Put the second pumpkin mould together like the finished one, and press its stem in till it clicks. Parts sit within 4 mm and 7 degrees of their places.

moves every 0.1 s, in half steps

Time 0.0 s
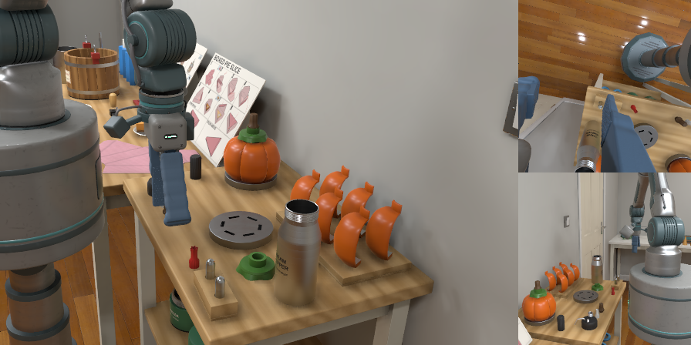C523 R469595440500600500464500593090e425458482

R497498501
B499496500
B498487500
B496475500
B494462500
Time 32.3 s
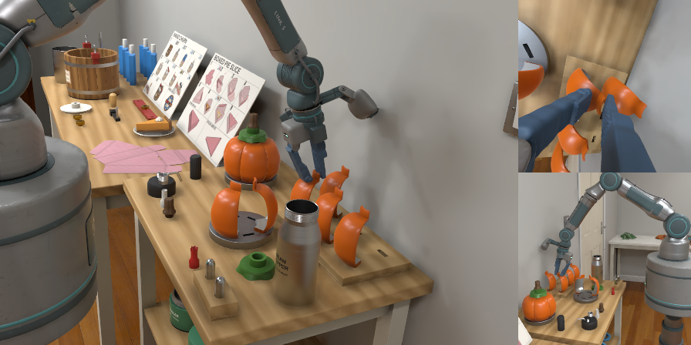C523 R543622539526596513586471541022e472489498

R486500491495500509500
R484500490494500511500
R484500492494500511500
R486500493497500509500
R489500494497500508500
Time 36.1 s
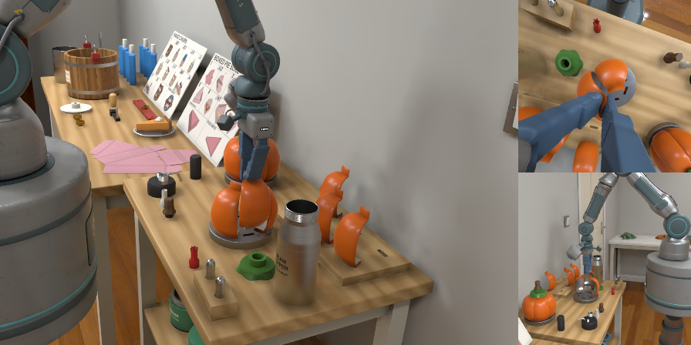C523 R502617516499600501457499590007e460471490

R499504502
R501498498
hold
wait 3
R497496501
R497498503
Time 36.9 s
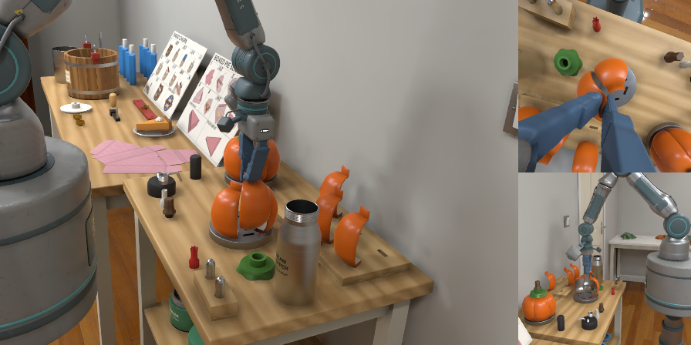C523 R502617517499600501457499590007e460472491

R494498504
R494500506
hold
R497502501
R498502499
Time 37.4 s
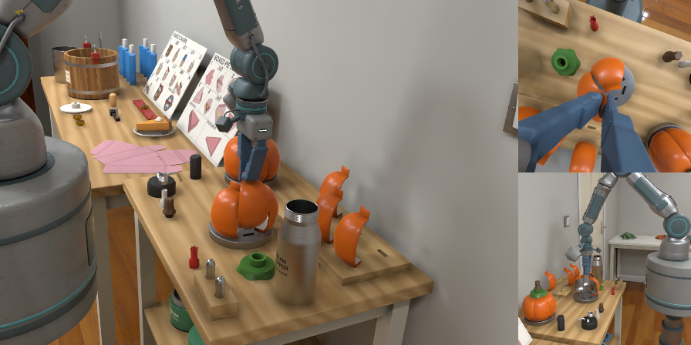C523 R501618518499600501457499590007e460472492

R498502499
R498500499
R499500497
R499500497
R499502497
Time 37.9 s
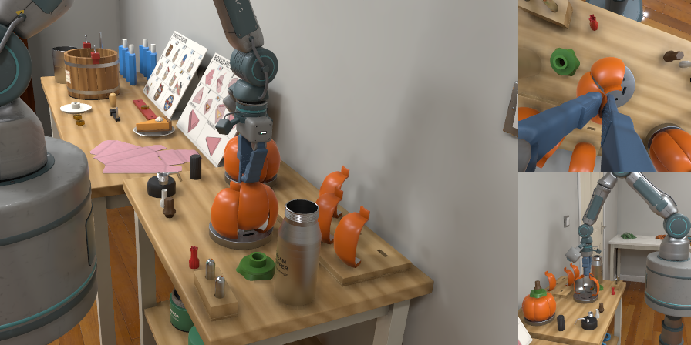C523 R501619518499600501457499590007e461473492

hold
R498496499
hold
hold
hold
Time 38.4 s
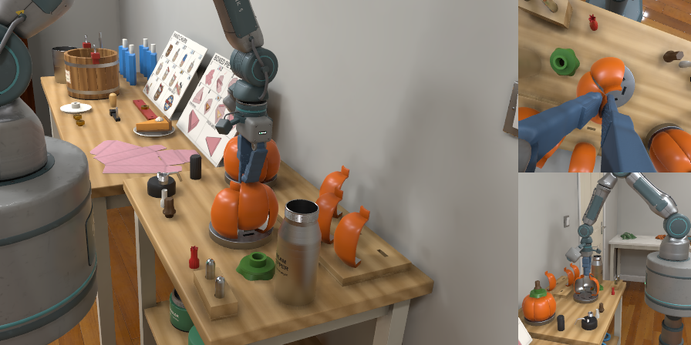C523 R501619518499600501457499590007e461473492

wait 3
R501496496
R502496494
R501498492
R501498490
R501498492
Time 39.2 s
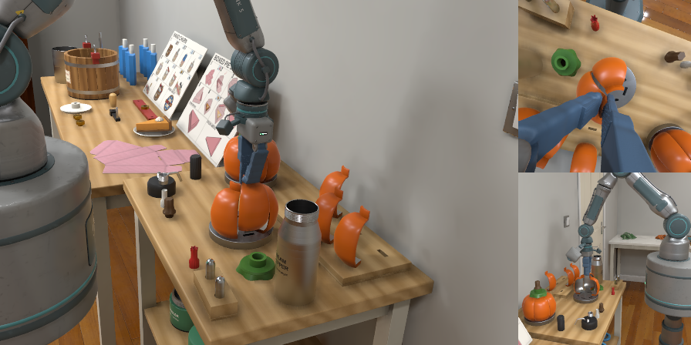C523 R502619517499600501457499590007e461473491

hold
R499500497
R498502499
R497502501
R497502503
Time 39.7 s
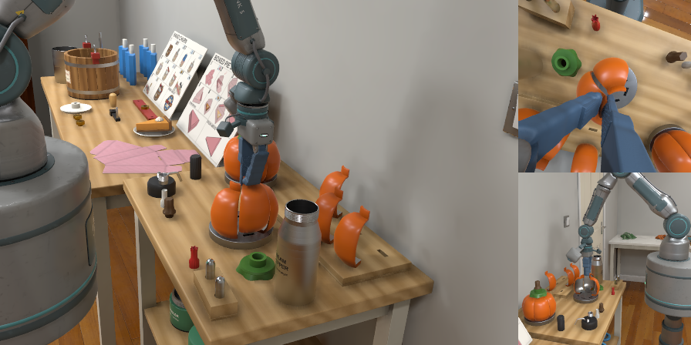C523 R502620517499600501457499590007e461473492

R496502501
R498504499
R499506497
R499508497
R497508497
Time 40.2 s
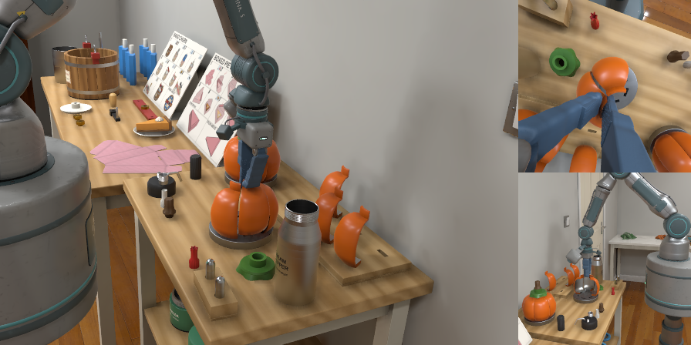C523 R502622517499600501457499590007e462475492

R499510497
R498510499
R498510499
R499506497
R499502497
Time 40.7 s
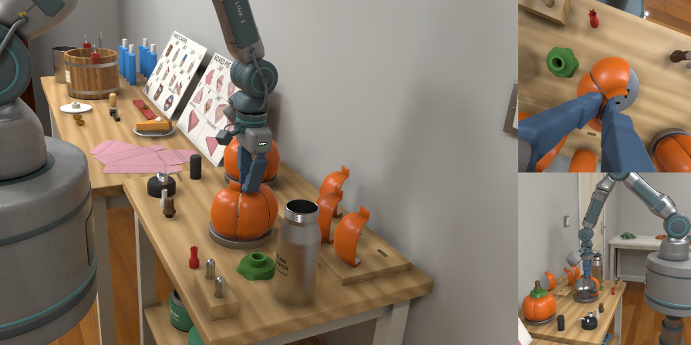C523 R501625517499600501457499590007e464476493

hold
hold
R499498497
hold
hold
hold
R499496497
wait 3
R498498499500500500540
R498500499500500500540
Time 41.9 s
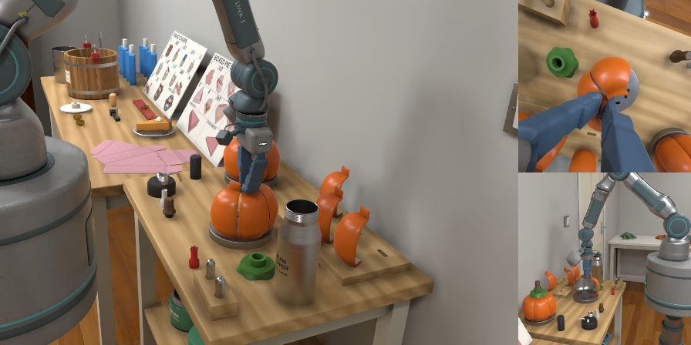C523 R502625517499600501457498590009e464476493

R498502499501500498540
R498502499501500498540
R499506497500500500539
hold
hold
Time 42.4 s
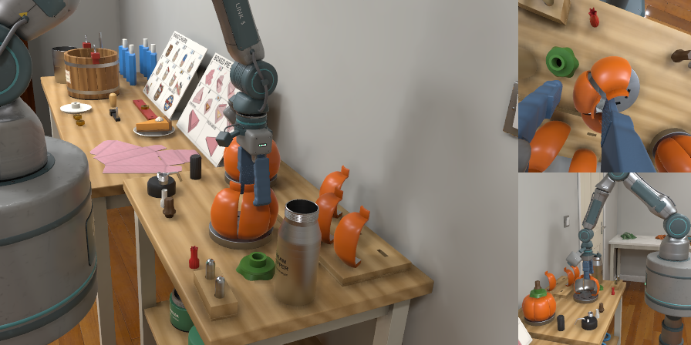C523 R502625517499600501457499590076e464477493

hold
R498492499
R497472501
R502450505
R519442517
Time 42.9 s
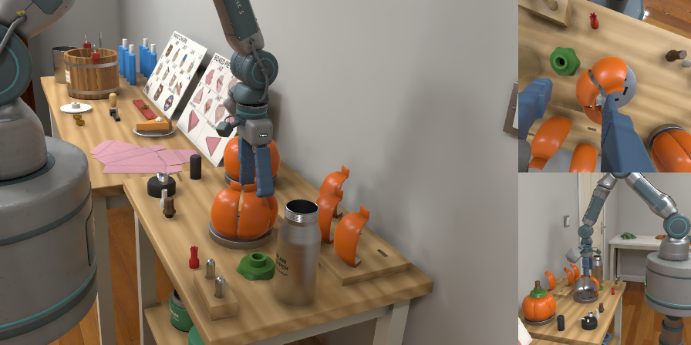C523 R502619518500600501457499590077e461474492

R544452532
R571480550502500501500
R590504563504500501500
R596516570505500504500
R596516570508502503500
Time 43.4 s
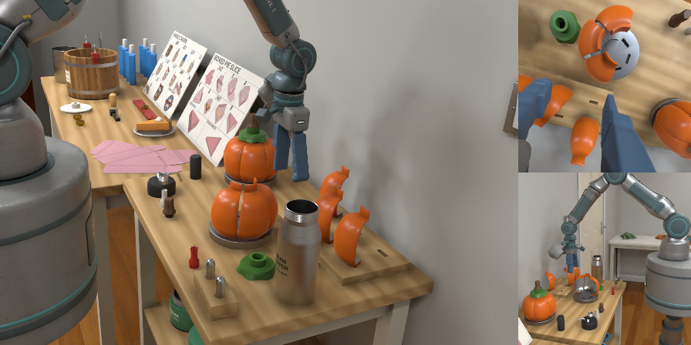C523 R523617533497600503457496590077e467482496

R594516569511502504500
R591514566512502502500
R583512559512502502500
R569510550510502501500
R549508534508500501500
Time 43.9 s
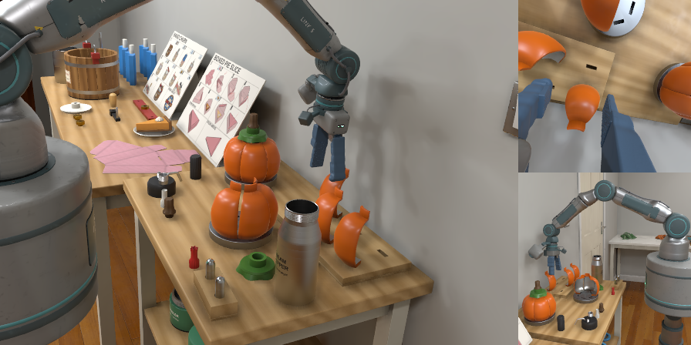C523 R544620549494599511459487590077e479502501

R533504522506500500500
R516500510
hold
R498496499
hold
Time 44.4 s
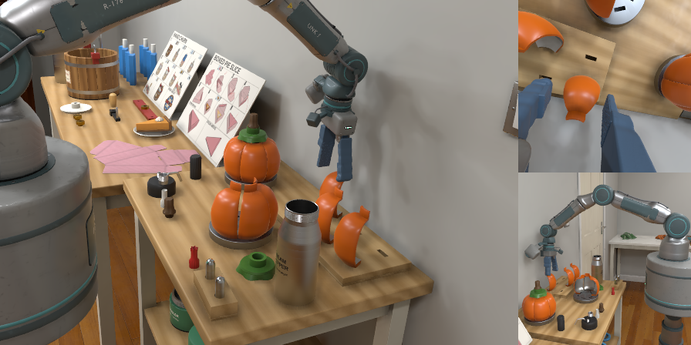C523 R547621551494599513459485590077e481507502

hold
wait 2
R499516497
R499534497
R499544496
R499540496
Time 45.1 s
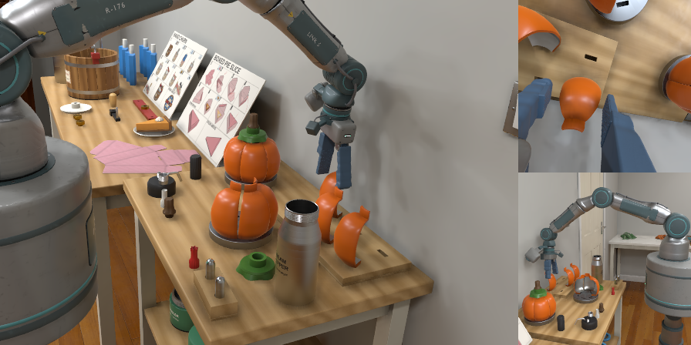C523 R547627551494599513459485590077e482511502

R500528494
R498518493
hold
hold
hold
